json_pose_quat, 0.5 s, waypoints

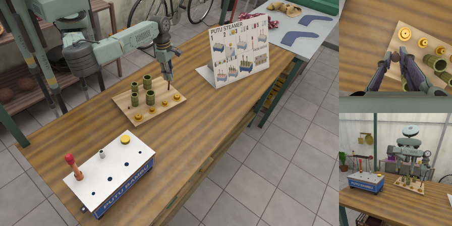R 617 217 112, 26 5 -96, 20 -98 0, 20. Base. Camera 1125 -448 781, -39 54 -75, 76 65 7
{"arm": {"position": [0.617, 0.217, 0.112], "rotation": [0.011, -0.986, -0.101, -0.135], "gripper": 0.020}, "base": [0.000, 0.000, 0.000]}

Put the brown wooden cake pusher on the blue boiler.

{"arm": {"position": [0.620, 0.209, 0.168], "rotation": [0.011, -0.986, -0.093, -0.135], "gripper": 0.014}}
